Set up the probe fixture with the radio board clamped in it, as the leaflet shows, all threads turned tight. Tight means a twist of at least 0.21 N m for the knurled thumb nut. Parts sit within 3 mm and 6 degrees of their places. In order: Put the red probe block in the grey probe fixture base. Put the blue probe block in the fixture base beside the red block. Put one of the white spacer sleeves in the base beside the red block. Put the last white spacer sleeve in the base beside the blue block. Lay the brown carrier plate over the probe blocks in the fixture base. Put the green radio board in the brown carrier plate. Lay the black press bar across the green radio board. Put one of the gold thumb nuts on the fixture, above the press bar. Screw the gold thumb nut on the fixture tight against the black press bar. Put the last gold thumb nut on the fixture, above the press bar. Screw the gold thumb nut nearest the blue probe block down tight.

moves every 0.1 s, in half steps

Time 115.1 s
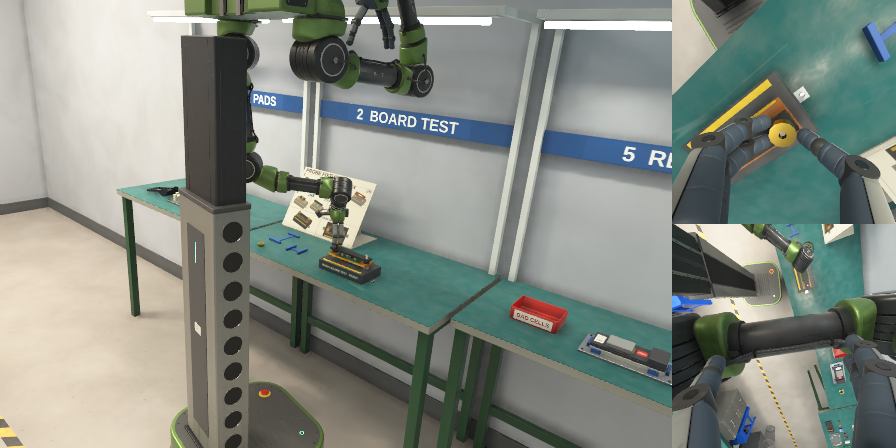C518 R524487621500600500579500562126t500425646i512574647m488574647e561511651 L511666696501600500477500597026t500523645i512478646m488480646e428594678

L498498499499374502500
L498498499499444502500t500499500i500501500
L498498499499528502500t500494498i500505499m500506499
L498500499500596500500t500489496i500509497m500509497
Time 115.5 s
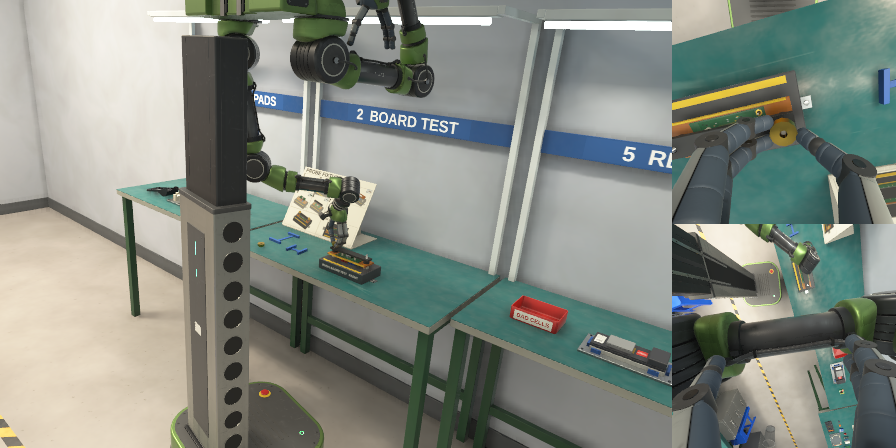C518 R525487621500600500579500562126t500425646i512574647m488574647e561511651 L511666696500600500454500589021t500520645i512480646m488483646e435593678

L497498501500626500500
L498498499500636500500i500509497
L498498499503638499500t500490497i500509497m500507498
L498498499501638498500t500491497
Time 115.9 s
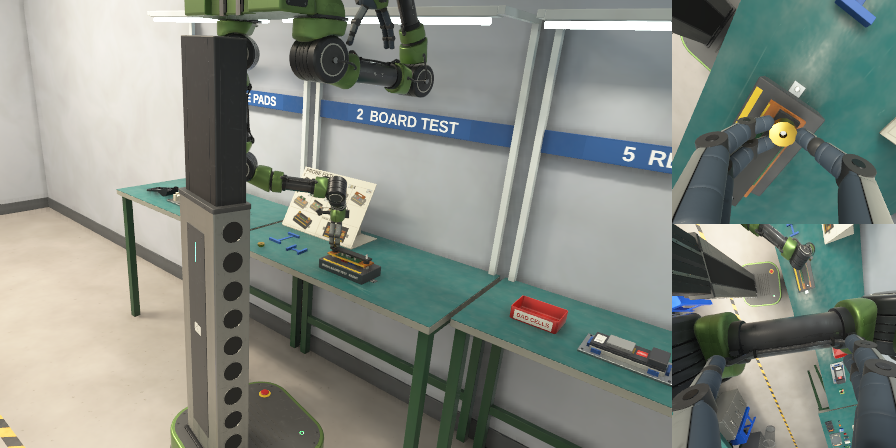C518 R524487621500600500579500562126t500425646i512574647m488574647e561511651 L511666695499600499529501596020t500519644i512481646m488484646e423594678

L498498499501636498500m500506498
L498498499501628498500
L498498499501620498500t500492498i500508498
L497498501500596496500
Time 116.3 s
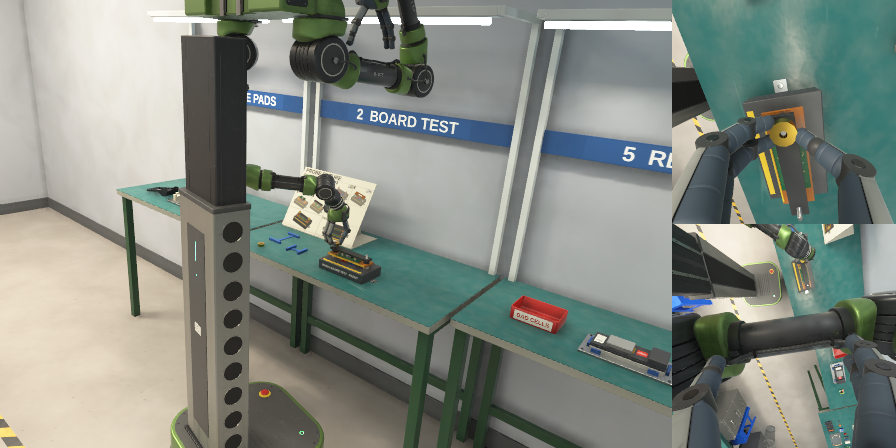C518 R524487621500600500579500562126t500425646i512574647m488574647e561511651 L511667695498600500586502551020t500520644i512481646m488484646e413594677

L499496502500560496500
L499498502500528496500t500492498i500507498m500505499
Lt500493498m500504499
Lt500494498i500506498
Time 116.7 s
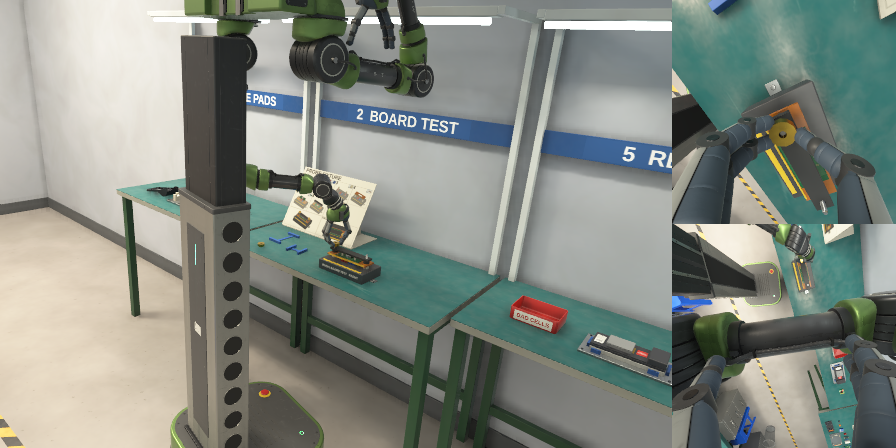C518 R524487621500600500579500562126t500425646i512574647m488574647e561511651 L511666695500600500594500534020t500519645i512481646m488483646e411594676

Lt500496499i500505499m500504499
L499498502500496500500t500497499i500504499m500503499
L497498501500468500500t500499500i500502500m500501500
L497498501500434500500t500501500i500499500m500499500
L497498501500402500500t500502500i500498500m500498500
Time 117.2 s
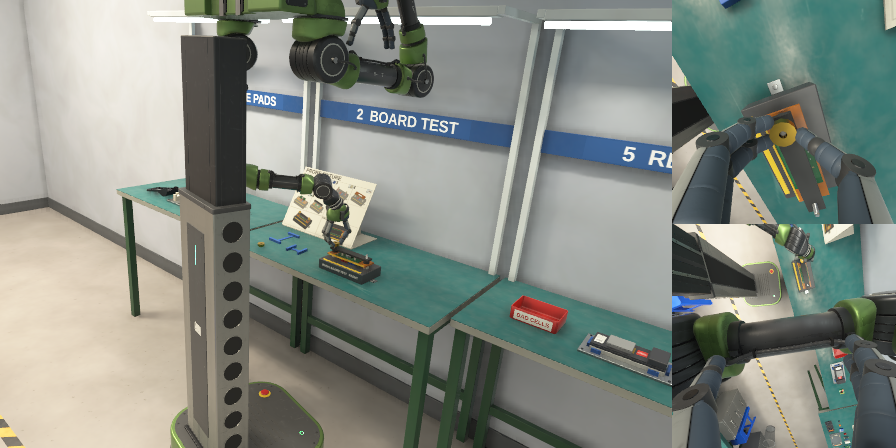C518 R524487621500600500579500562126t500425646i512574647m488574647e561511651 L511666695500600500588500547022t500521645i512481647m488483646e411594677

L499500502500382500500t500502500i500496500m500497500
L499498502501370498500t500502500m500497500
L500498500501364498500
L500496500501364498500
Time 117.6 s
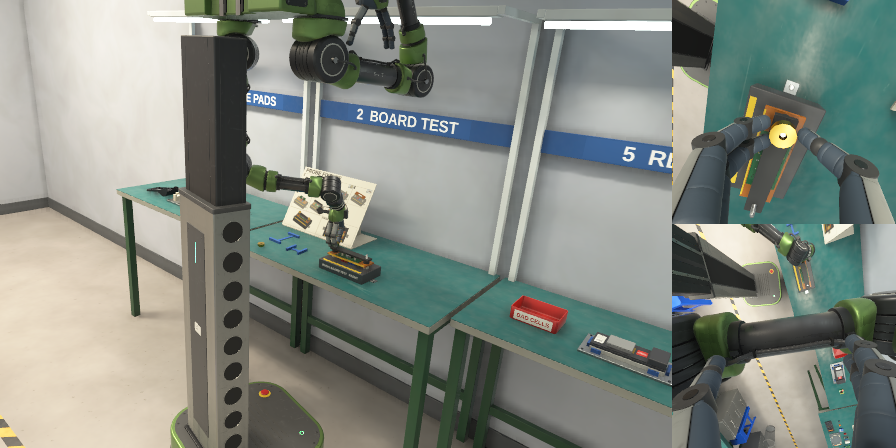C518 R524487621500600500579500562126t500425646i512574647m488574647e561511651 L511666696500600499535501594028t500524645i512477647m488479647e420594678

L498498499502364501500m500498500
L498498499502364501500t500499500i500502500m500501500
L498498499499364502500t500491497i500508498m500507498
L498498499499404502500t500498500i500502500m500501500
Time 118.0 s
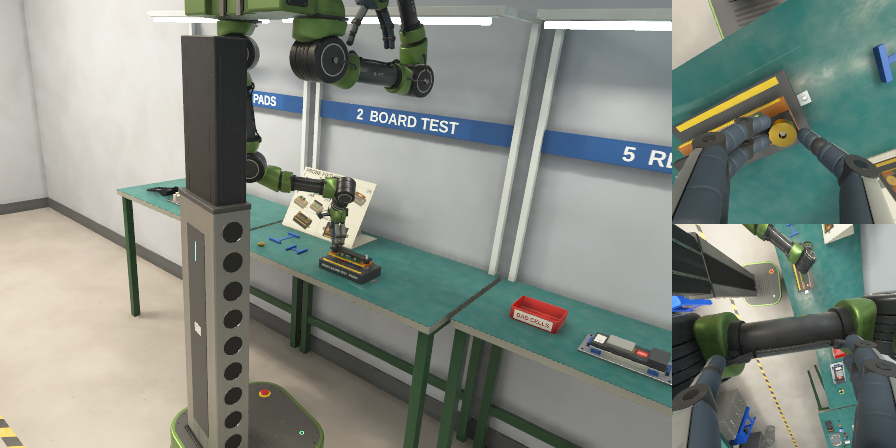C518 R525487621500600500579500562126t500425646i512574647m488574647e561511651 L511666696501600500458500591025t500522645i512479647m488480646e433594678

L498498499499486502500t500491497i500508498m500507498
L498498499499566502500t500485495i500512496m500511497
L498498499500614500500t500485494m500512496
L498498499500632500500t500488496m500508498
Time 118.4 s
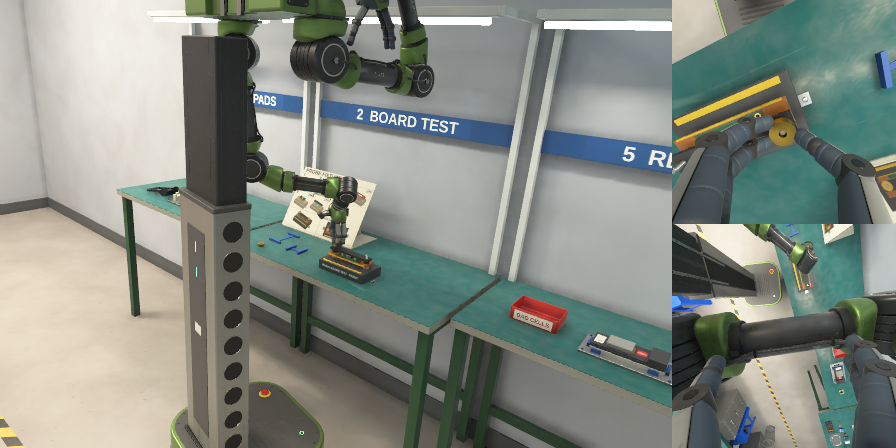C518 R525487621500600500579500562126t500425646i512574647m488574647e561511651 L511666696500600499470501595019t500519644i512481646m488484646e431594678

L498498499503638499500t500488496
L498498499501638498500t500489497i500510497
L498498499501638498500t500490497m500507498
L498498499501634498500t500491497i500509497m500506498
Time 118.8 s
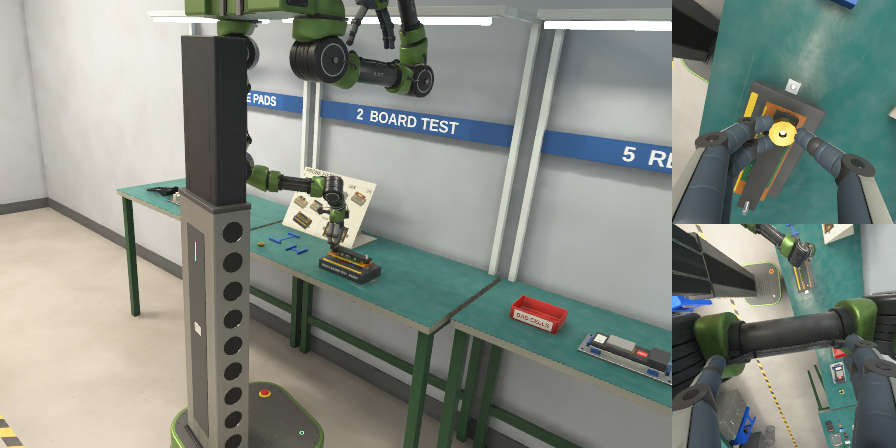C518 R524487621500600500579500562126t500425646i512574647m488574647e561511651 L512666695499600499547501588020t500519644i512481646m488484646e419594678

L496498498501626498500t500492497i500508497m500505498
L497498501502610496500t500494498i500506498m500504499
L497498501502548496500t500497500i500502500m500501500
L497498501502478496500t500501500i500499500m500499500
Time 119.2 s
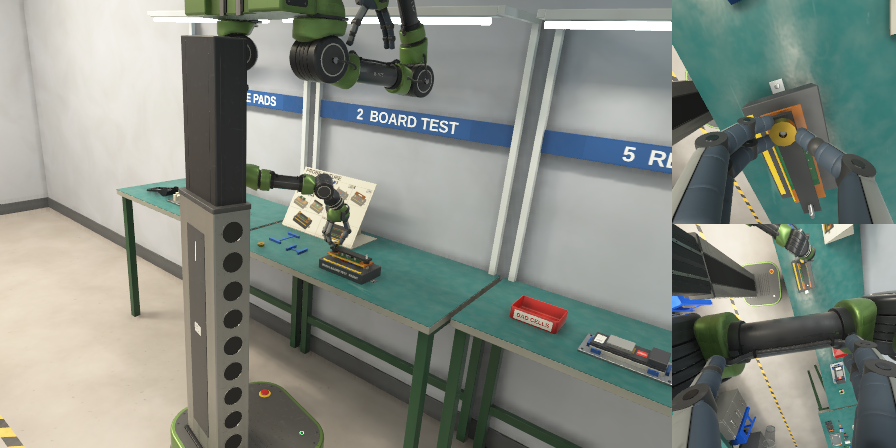C518 R524487621500600500579500562126t500425646i512574647m488574647e561511651 L511666695499600500589501545021t500520645i512481646m488483646e412594677

L497498501501420498500t500502500i500498500m500498500
L498500504501388498500t500503500i500497500m500497500
L498500504501372498500i500497500m500497500
L499498502501366498500
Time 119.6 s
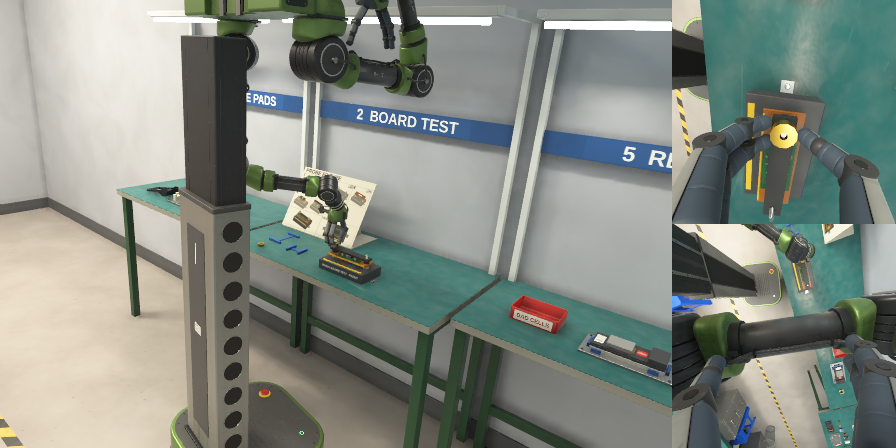C518 R524487621500600500579500562126t500425646i512574647m488574647e561511651 L511667695499600499553501585027t500523645i512478646m488480646e417594678

L500496500501364498500t500499500
L500496500502362501500
L499498497502362501500t500501500
L498498499499364502500t500495498i500505499m500504499
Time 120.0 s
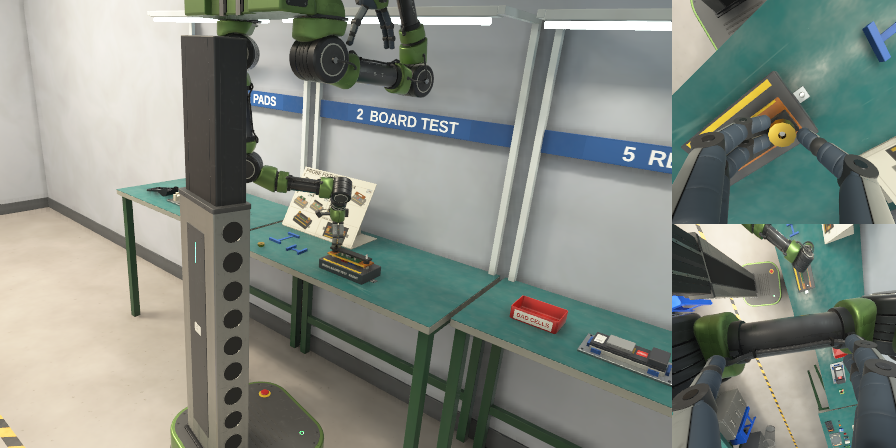C518 R524487621500600500579500562126t500425646i512574647m488574647e561511651 L511666696501600500476500597028t500523645i512477646m488479646e430594678

L498498499499404502500t500486495i500512497m500511497
L498498499499488502500t500478491i500518494m500518494
L498498499500566500500t500480491
L498498499500616500500t500483494i500514496m500512496
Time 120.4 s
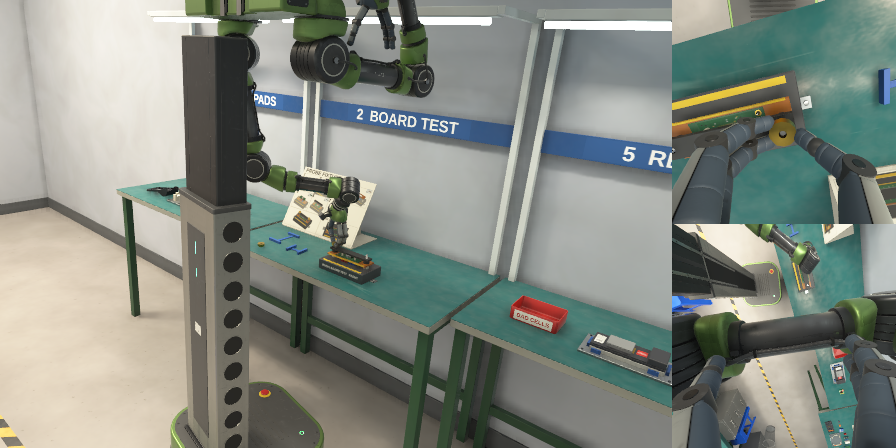C518 R525487621500600500579500562126t500425646i512574647m488574647e561511651 L511667696500600499454501589019t500519643i512481646m488484645e434594678

L498498499500632500500t500485495i500513496m500510497
L498498499502636501500t500486495i500512496
L498498499503638499500t500487495m500509497
L498498499501638498500t500488496i500510497
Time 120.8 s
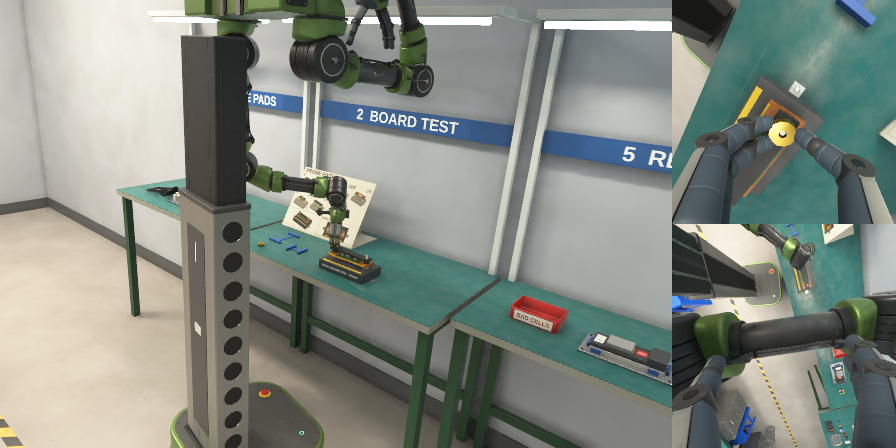C518 R524487621500600500579500562126t500425646i512574647m488574647e561511651 L511667695499600499529501596019t500519644i512481646m488484646e422594678

L498498499501634498500t500489496m500508497
L498498499501626498500i500509497m500507498
L498498499502610496500t500492497i500507498m500506498
L497498501502548496500t500497499i500503499m500502499
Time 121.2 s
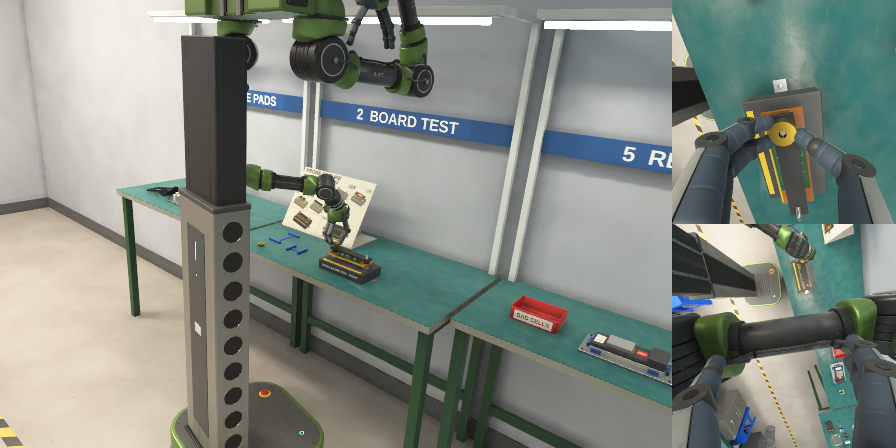C518 R524487621500600500579500562126t500425646i512574647m488574647e561511651 L512667695498600500586502551020t500519644i512481646m488483646e413594677

L497498501500478496500t500501500i500499500m500499500
L497498501501420498500t500502500i500498500m500498500
L497498501501386498500t500502500i500497500m500498500
L498498504501372498500m500498500
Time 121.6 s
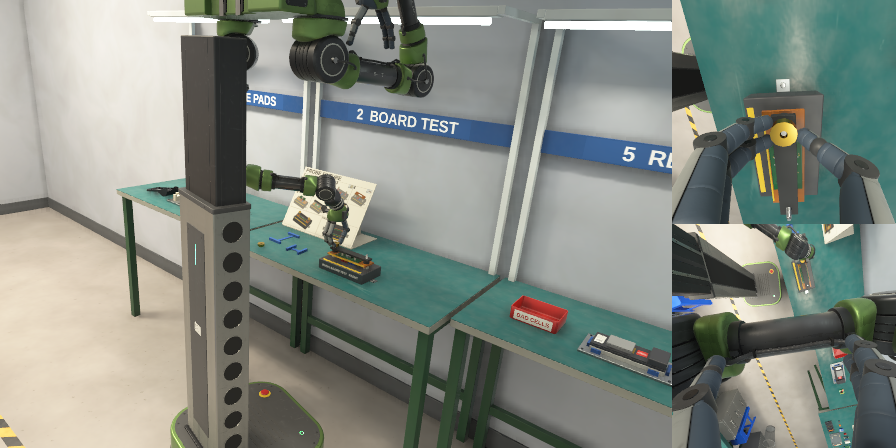C518 R524487621500600500579500562126t500425646i512574647m488574647e561511651 L511667695499600499568501573025t500523644i512479646m488481646e415594677

L499498502501366498500
L499498502501364498500
L498498499502362501500t500499500
L498498499502362501500t500498501i500504500m500502500
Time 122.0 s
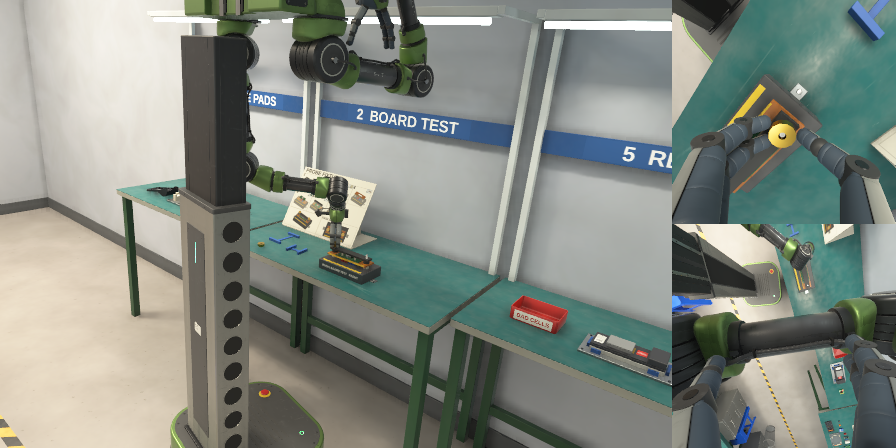C518 R524487621500600500579500562126t500425646i512574647m488574647e561511651 L511667696501600499496501600027t500523644i512478646m488480646e426594678

L499498497499364502500m500499500
L498498499499404502500t500501500i500500501m500500501
L498498499499488502500t500493498i500505499m500506499
L498498499499566502500t500486495i500510497m500512497
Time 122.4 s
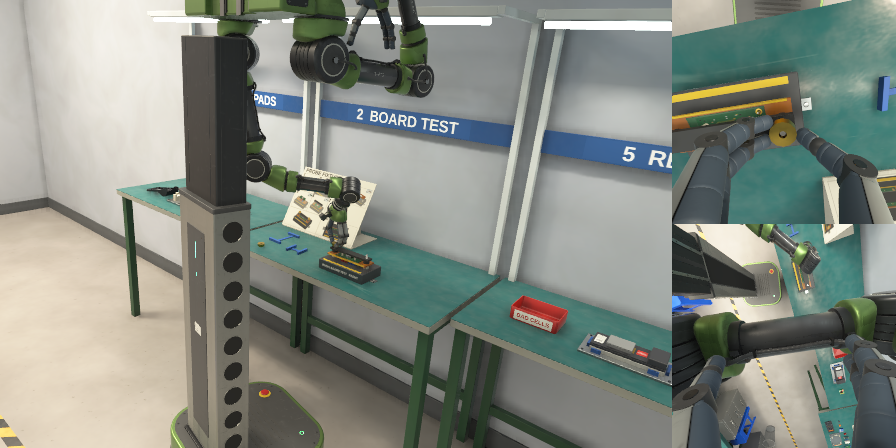C518 R525487621500600500579500562126t500425646i512574647m488574647e561511651 L511667696500600500443500582024t500521645i512480647m488480646e436593678

L498498499500616500500t500486495i500511496m500512496
L498498499500632500500i500511496m500509497
L498498499503636499500t500488496
L498498499503638499500t500489497i500510497m500508498
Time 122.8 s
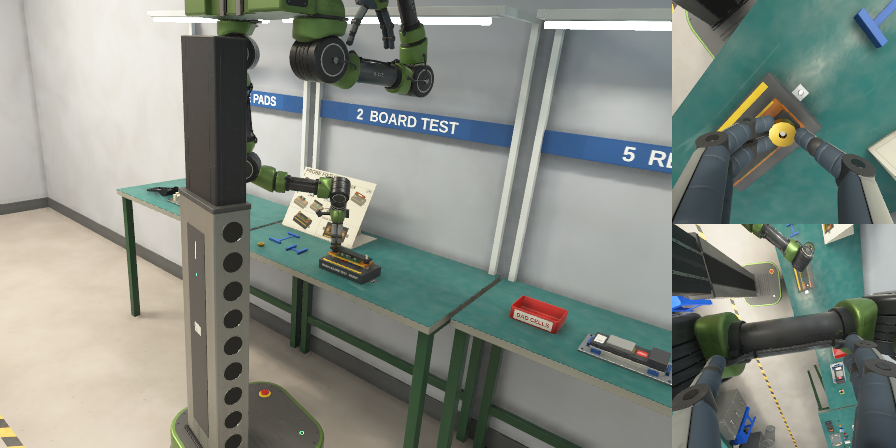C518 R524487621500600500579500562126t500425646i512574647m488574647e561511651 L511667695500600499509501600020t500519644i512481646m488483646e425594678

L498498499501638498500t500490497i500509497m500507498
L498498499501634498500t500491497
L498498499499624497500t500492497i500507498m500505498
L498498499500612496500t500492498
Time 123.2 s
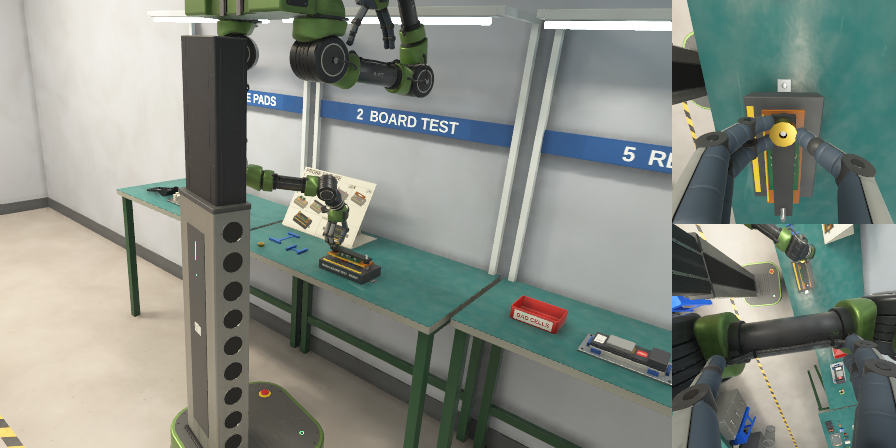C518 R525487621500600500579500562126t500425646i512574647m488574647e561511651 L511667695499600499571501571020t500519645i512481646m488484646e414594677

L500498500500580496500t500493498i500506498m500504499
hold
L500498500501516498500
hold
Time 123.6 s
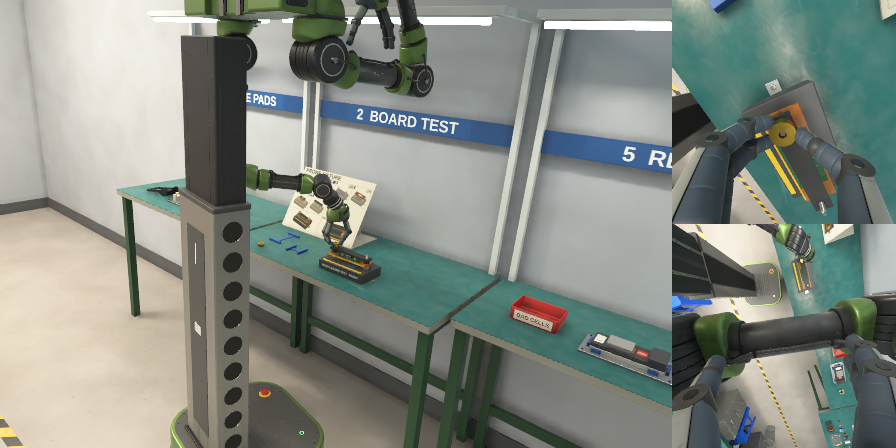C518 R524487621500600500579500562126t500425646i512574647m488574647e561511651 L511667695500600500594500534020t500519645i512481646m488483646e411594676

Lt500494498
Li500506498
L497498501500484500500t500497499i500503499m500502499
L497498501500452500500t500499500i500501500m500501500
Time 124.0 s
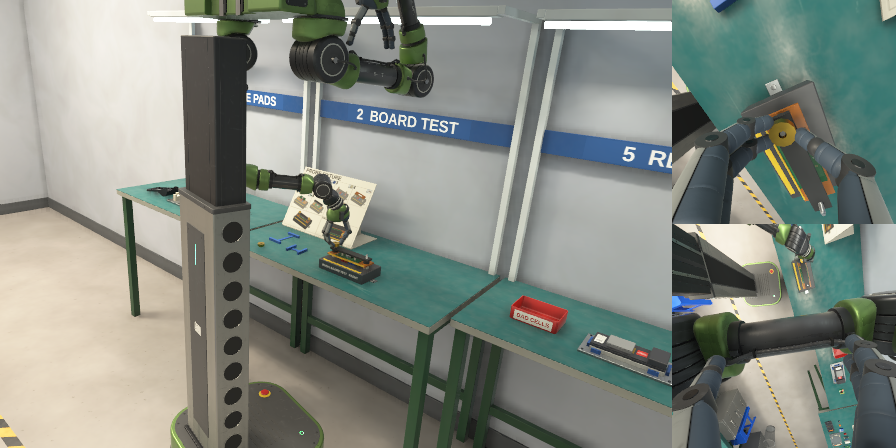C518 R524487621500600500579500562126t500425646i512574647m488574647e561511651 L511667695500600500592500538021t500520645i512480646m488482646e411594676

L497498501500418500500t500501500i500499500m500499500
L497498501500392500500t500502500i500497500m500497500
L497498501501376498500t500503500i500496500m500496500
L497498501501368498500i500497500
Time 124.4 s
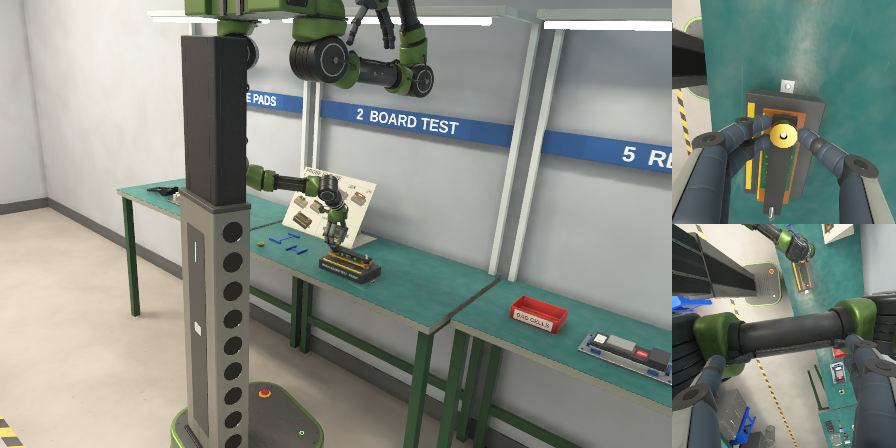C518 R524487621500600500579500562126t500425646i512574647m488574647e561511651 L511667695500600499553501585027t500523645i512477646m488479647e416594678

L500498500503364499500
L500498500502362501500m500498500
L500498500502364501500t500498500i500503500m500503500
L498498499500364500500i500502500m500503500
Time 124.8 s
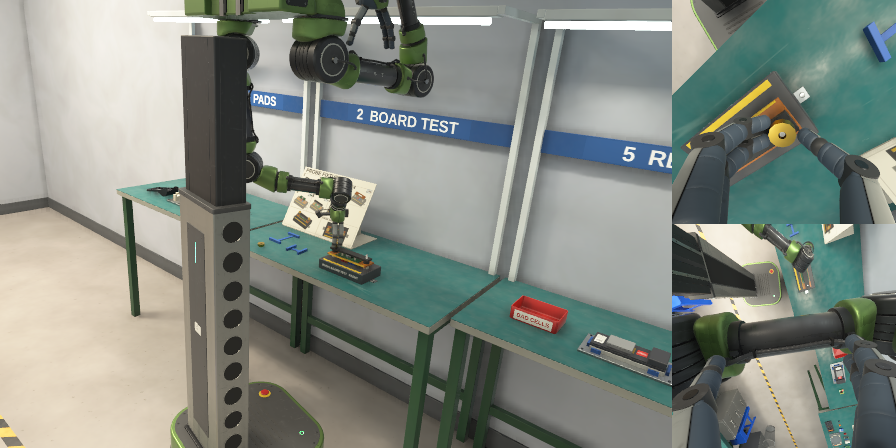C518 R525487621500600500579500562126t500425646i512574647m488574647e561511651 L511667696501600500477500597027t500523645i512478646m488479647e428594678

L498498499500374500500t500490497i500508498m500509498
L498498499499444502500t500499500i500501500m500501500
L498498499499528502500t500493498i500506498m500506498
L498498499499596502500t500487496i500510497m500510497
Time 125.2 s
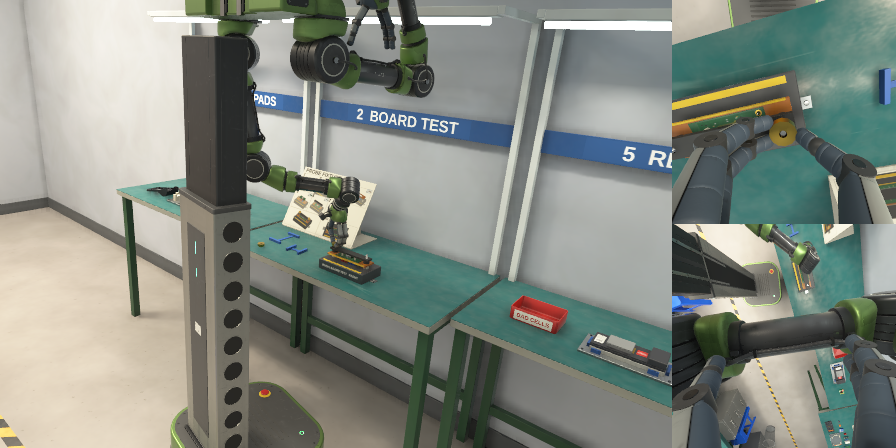C518 R525487621500600500579500562126t500425646i512574647m488574647e561511651 L511667696500600499454501589021t500520644i512480646m488483646e435593678

L498498499500626500500t500486494i500512496m500511496
L498498499503636499500t500487495m500509497
L498498499503638499500t500489496i500510497
L498498499501638498500t500490497m500508498
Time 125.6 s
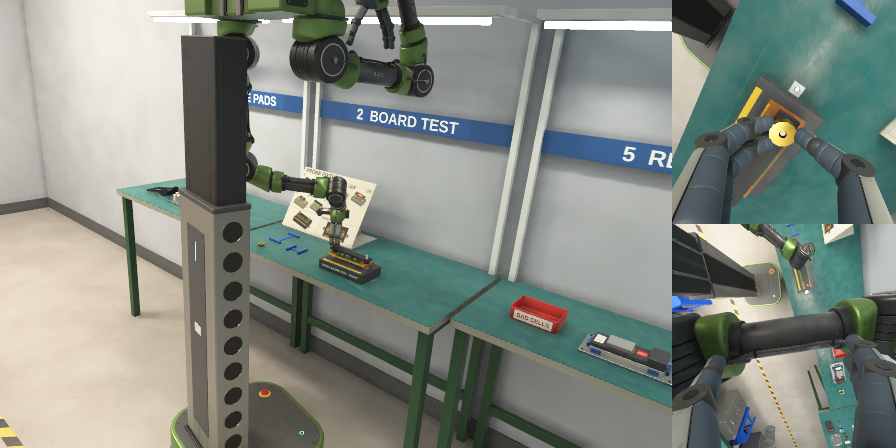C518 R524487621500600500579500562126t500425646i512574647m488574647e561511651 L511667695500600499519501598019t500519644i512481646m488484646e423594678

L498498499501636498500i500509498m500507498
L498498499501630498500t500491497
L498498499501620498500i500508498m500506498
L497498501502582496500t500495499i500504499m500503499
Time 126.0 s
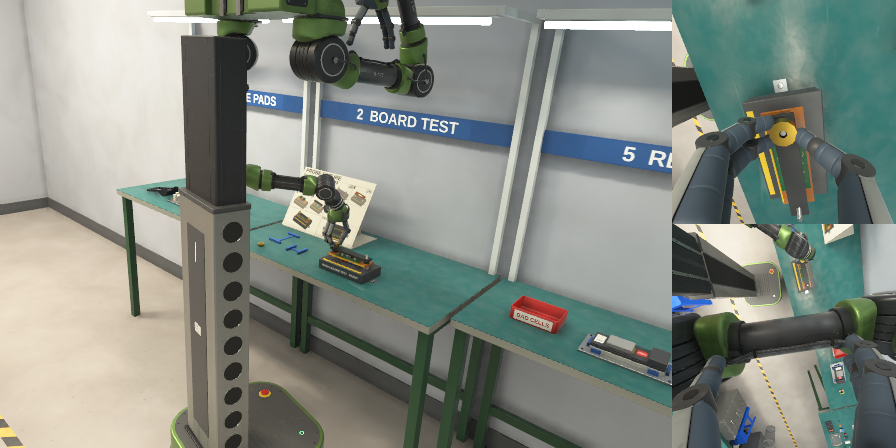C518 R524487621500600500579500562126t500425646i512574647m488574647e561511651 L511667695498600500586502551020t500519644i512481646m488484646e413594677

L497498501500512496500t500499500i500501500m500501500
L497498501502446496500t500501500i500499500m500499500
L499498502501400498500t500502500i500497500m500497500
L499500502501378498500t500502500i500496500m500497500
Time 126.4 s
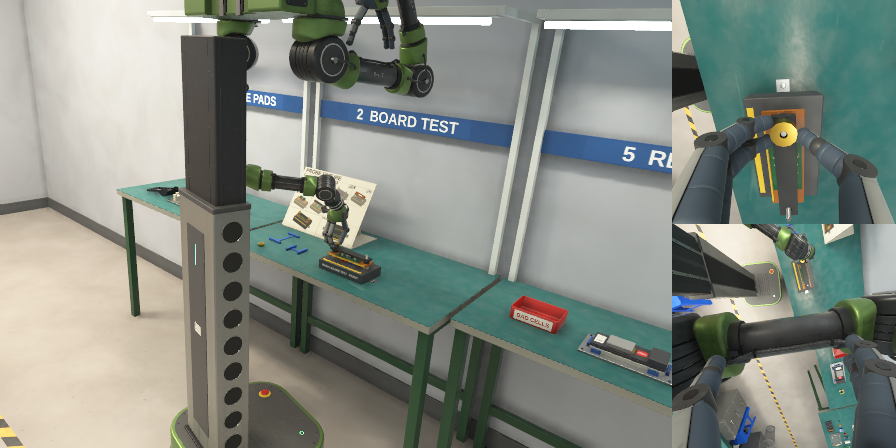C518 R524487621500600500579500562126t500425646i512574647m488574647e561511651 L511667695499600500574501567024t500522645i512480646m488482646e414594677

L499498502501368498500i500498500
L499498502501364498500t500501499
L500496500500364500500t500500499
L498498499500364500500t500498501i500503500m500502500
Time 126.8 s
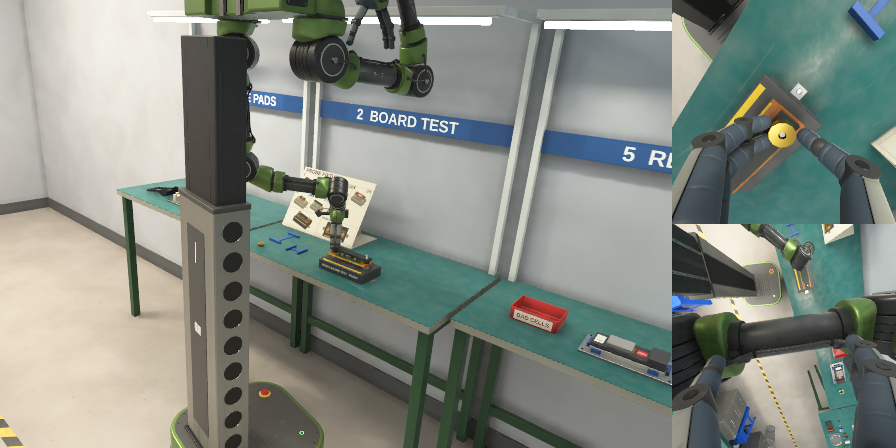C518 R524487621500600500579500562126t500425646i512574647m488574647e561511651 L511667696501600499496501600027t500523644i512478647m488480646e425594678

L498498499501364503500t500496500i500504499m500503499
L496498498501372503500t500488496i500510497m500510497
L498498499501444503500t500485494i500512496m500513496
L498498499500530500500t500488495i500509497m500510497
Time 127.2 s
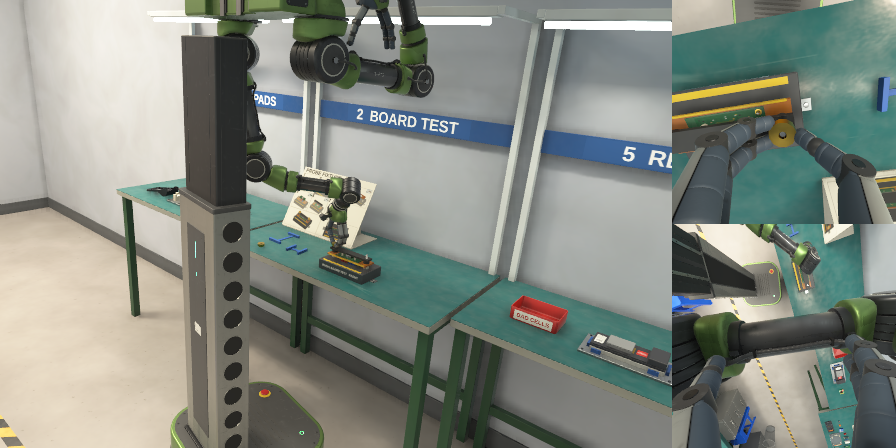C518 R525487621500600500579500562126t500425646i512574647m488574647e561511651 L511667696500600500443500582019t500519644i512482646m488483646e436593678

L500498500500598500500t500492498i500507498m500507498
L500496500500626500500t500493498
L500496500500634500500i500506498m500506498
L500498500500636500500t500493498i500505499m500505499
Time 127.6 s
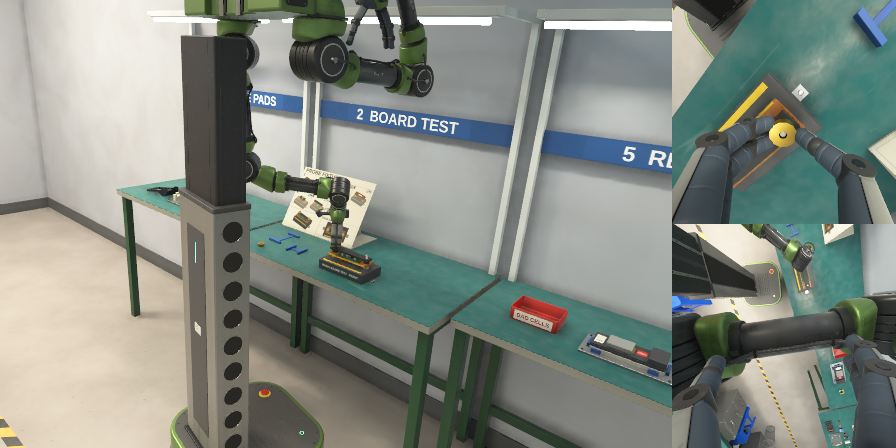C518 R524487621500600500579500562126t500425646i512574647m488574647e561511651 L511667695499600499510501599020t500519644i512482646m488483646e426594678

L500498500501636498500i500506498m500506498
L498498499501634498500t500491497i500507498m500507498
L498498499502628496500i500508498m500508498
L498498499501620498500
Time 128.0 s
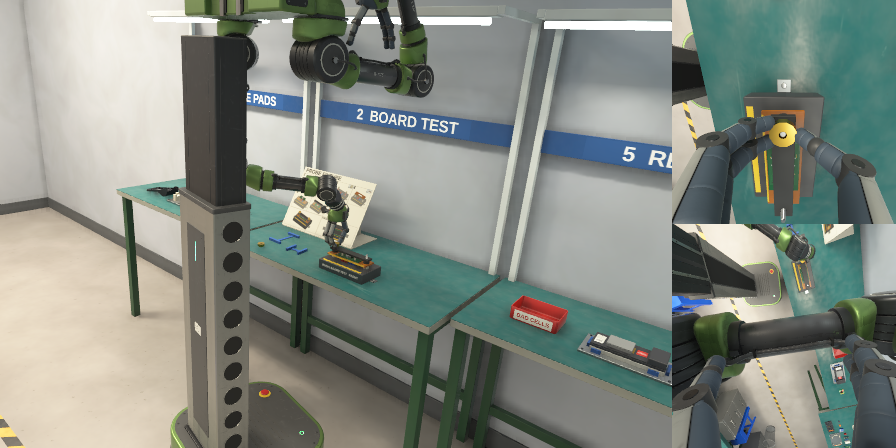C518 R525487621500600500579500562126t500425646i512574647m488574647e561511651 L511667695499600500577501564020t500519644i512482646m488483646e415594677

L498498499502580496500t500495499i500504499m500504499
L498498499501510498500t500499500i500500499m500500499
L497498501499446497500t500501500i500498500m500499500
L499498502498400499500t500502500i500497500m500497500
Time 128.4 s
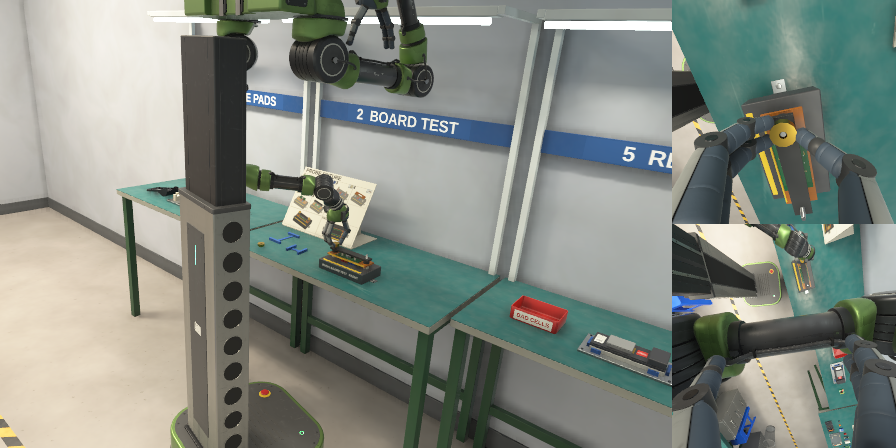C518 R524487621500600500579500562126t500425646i512574647m488574647e561511651 L511667695500600500580501560023t500521645i512480646m488482646e412594677

L499498502500378500500t500502500i500497500
L499498502502368501500
L498498499503364499500
L498498499503362499500
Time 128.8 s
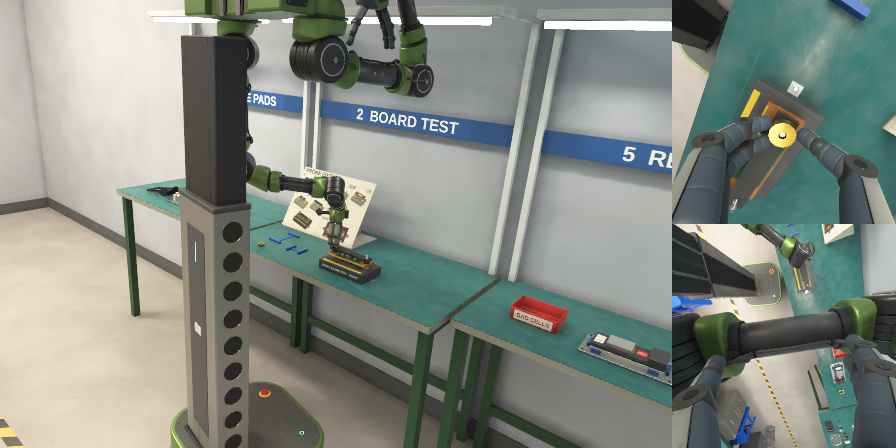C518 R524487621500600500579500562126t500425646i512574647m488574647e561511651 L511667696500600499516501599027t500523645i512478646m488479646e421594678

L498498499502362501500t500498501i500502501m500502500
L498498499500364500500t500498500i500501500
L496498498499374502500t500490497i500507498m500508498
L496498500499444502500t500483493i500513496m500514495
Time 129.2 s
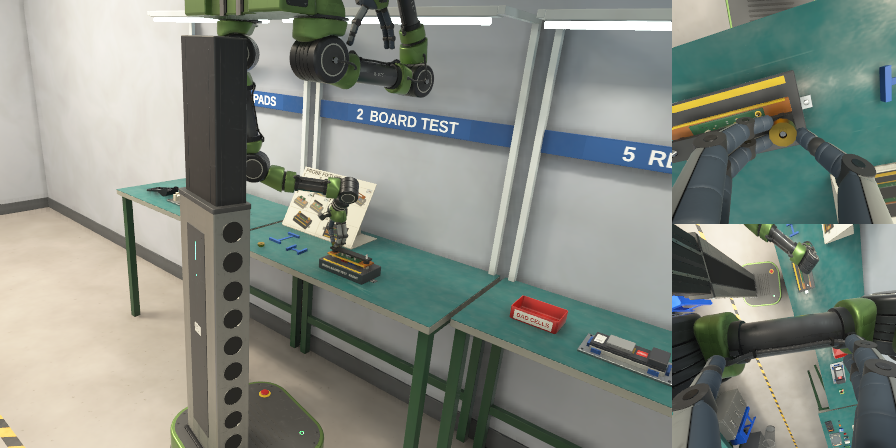C518 R525487621500600500579500562126t500425646i512574647m488574647e561511651 L511667695501600500450501587022t500520645i512480646m488481646e434593678

L498498499501530503500
L500498500500596500500t500486495m500511497
L498498499500626500500t500488496i500509497m500509497
L498498499500634500500t500489497m500508498
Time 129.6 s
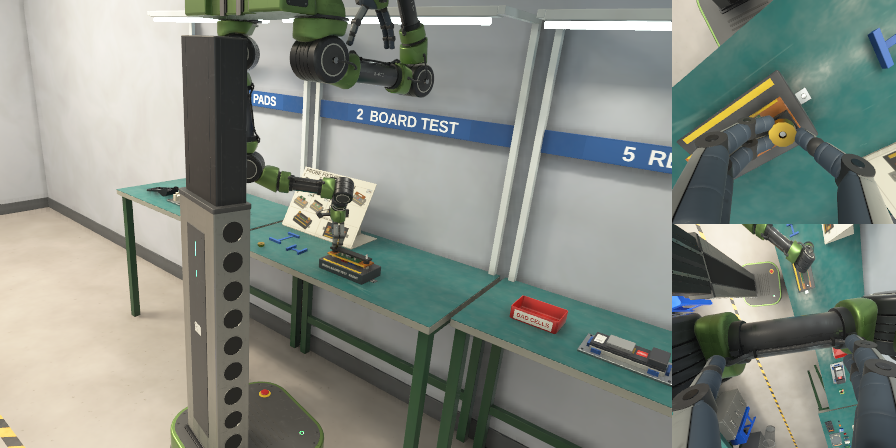C518 R524487621500600500579500562126t500425646i512574647m488574647e561511651 L511667696500600499490501599019t500519644i512481646m488483646e430594678

L498498499503636499500t500490497i500508498m500507498
L498498499503636499500t500491497i500507498
L498498499501636498500t500492497i500506498m500506498
L498498499501630498500t500493498i500505499
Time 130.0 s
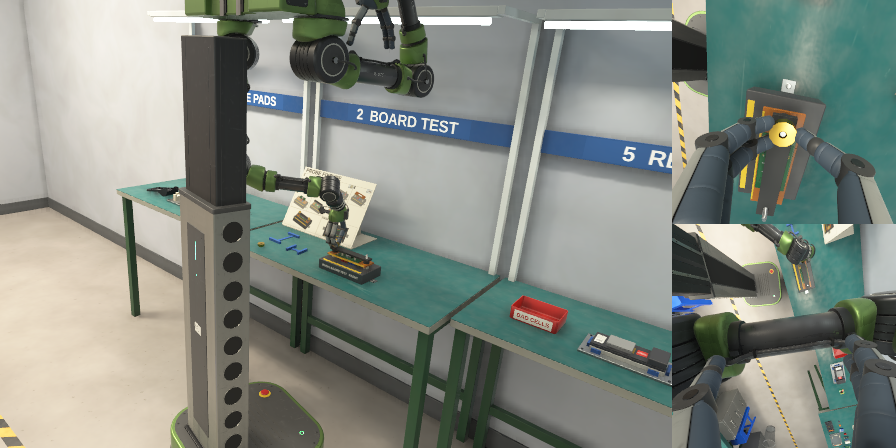C518 R525487621500600500579500562126t500425646i512574647m488574647e561511651 L511667695499600499564501577020t500519645i512481646m488483646e417594678

L498498499499620497500m500505499
L498498499500596496500t500493498i500504499
L500498500500560496500t500494498m500504499
hold
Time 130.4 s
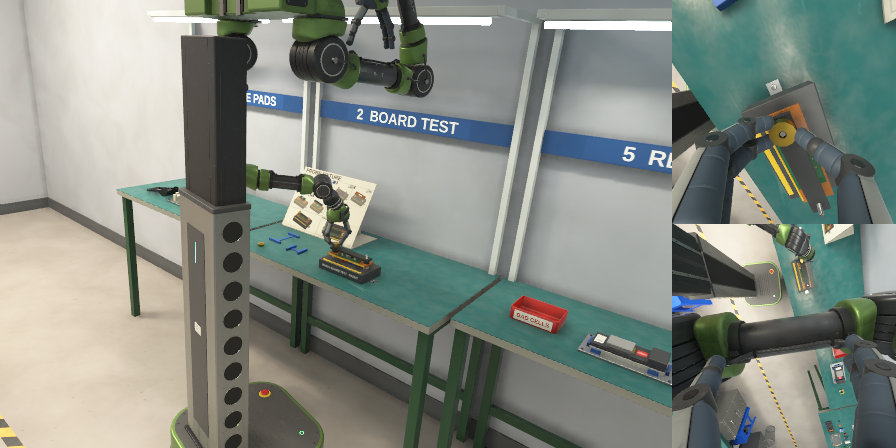C518 R524487621500600500579500562126t500425646i512574647m488574647e561511651 L511667695500600500593500536020t500519645i512481646m488483646e411594677

Lt500495499i500503499m500503499
Lt500496499
hold
L497498501500500500500t500497499i500503499m500503499
L497498501500502500500t500499500i500501500m500501500
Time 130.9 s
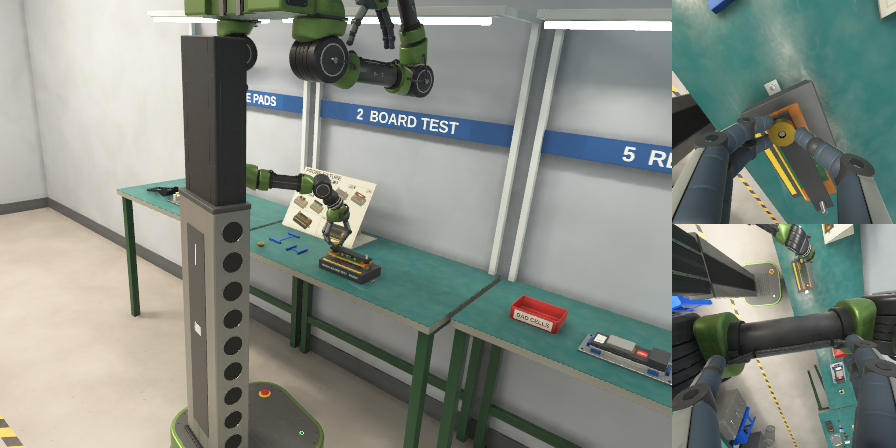C518 R524487621500600500579500562126t500425646i512574647m488574647e561511651 L512667695500600500594500534021t500519645i512480646m488482646e411594676

Lt500501500i500499500m500499500
L497500501500474500500t500502500i500498500m500498500
L496500500500438500500t500503500i500497500m500497500
L498500499500406500500t500503500i500497500m500497500
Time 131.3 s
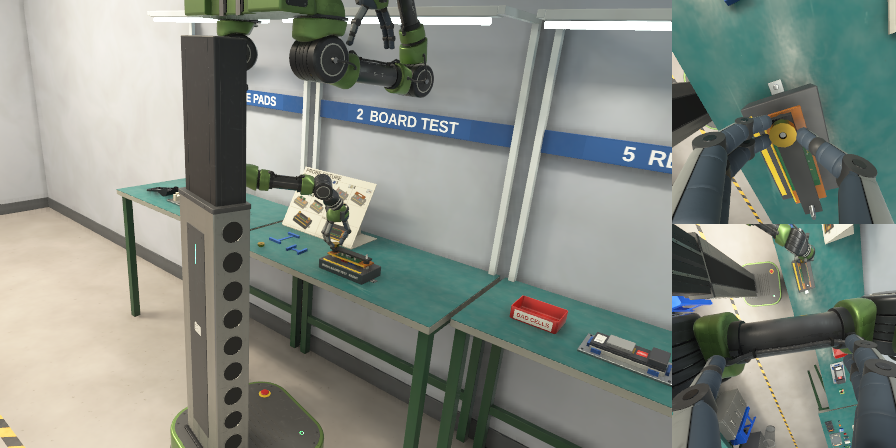C518 R524487621500600500579500562126t500425646i512574647m488574647e561511651 L511667695500600500586501551026t500522645i512478646m488479647e411594677

L498498499500384500500i500499500
L500498500501372498500t500501500
L500498500501364498500
L500498500503362499500t500501500i500499500m500498500
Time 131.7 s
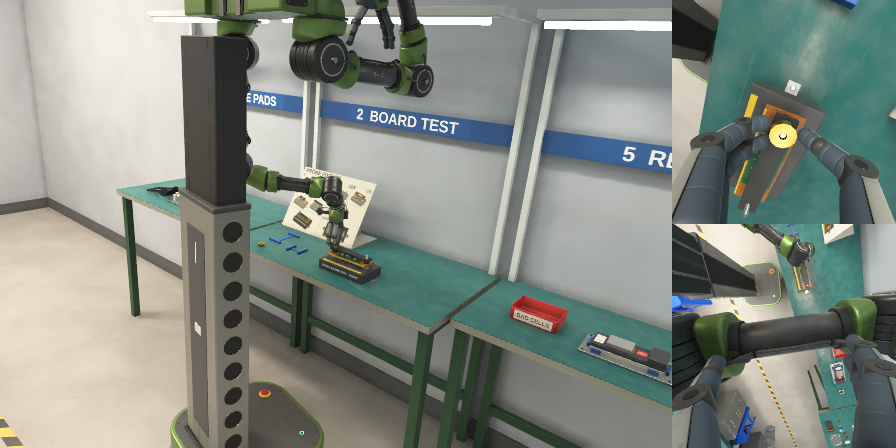C518 R524487621500600500579500562126t500425646i512574647m488574647e561511651 L511667695500600499539501592029t500524645i512477646m488478647e419594678

L500498500502362501500
L498498499500362500500t500498500i500501500m500501500
L498498499499362502500t500494499i500504499m500506499
L496498498499394502500t500499500i500501500m500502500
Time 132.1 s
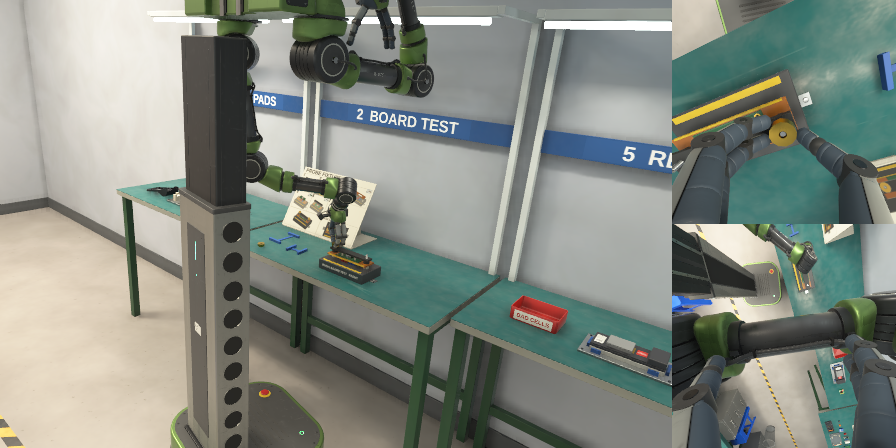C518 R525487621500600500579500562126t500425646i512574647m488574647e561511651 L511667696501600500451501587025t500521645i512478646m488479646e433594678

L498498499501476503500t500497499i500502499m500503499
L498498499499560502500t500489496i500509498m500509497
L498498499500612500500t500480492i500515495m500515495
L498498499500632500500
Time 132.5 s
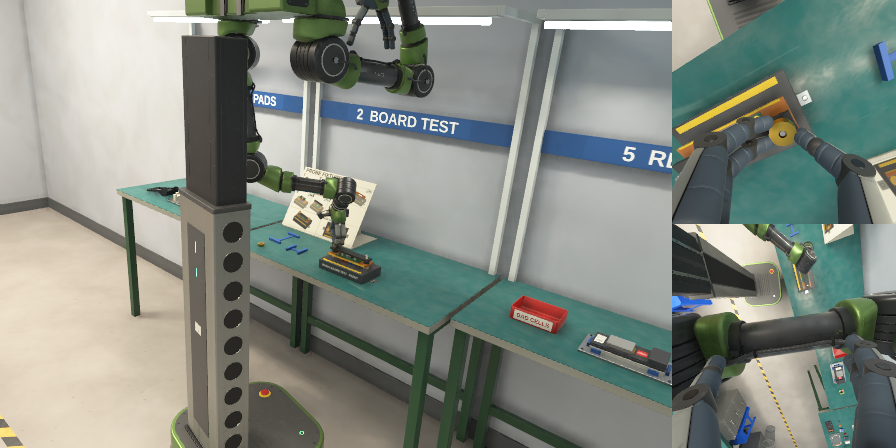C518 R525487621500600500579500562126t500425646i512574647m488574647e561511651 L511667696500600499478501598019t500519644i512481646m488484645e432594678

L498498499501636498500t500485494i500513496m500510497
L498498499501638498500t500486495i500512496m500509497
L498498499501638498500t500487496i500511497m500508498
L498498499501634498500t500488496
